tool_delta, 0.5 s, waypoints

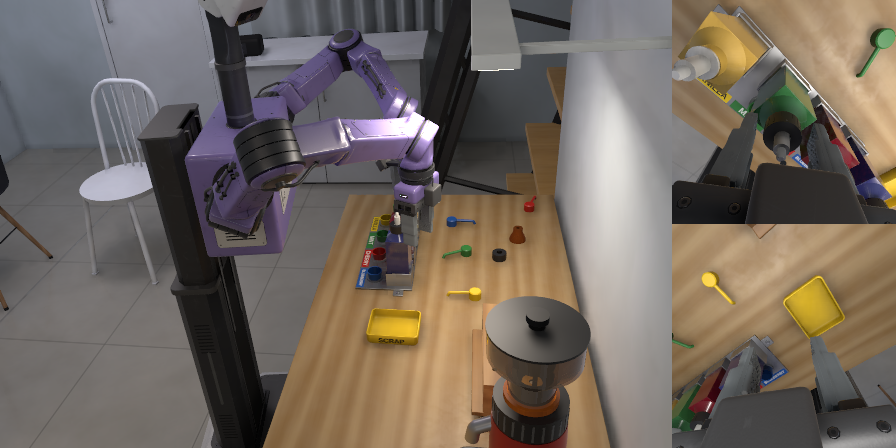R 102 674 1075, 0 100 0, -60 0 -80, 50. L 100 743 1398, 0 100 0, 43 0 -90, 50. Base. Camera 905, -5 51 86, 100 10 0

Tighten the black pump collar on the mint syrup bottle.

R500500500 L500500500500500500451 B500500500
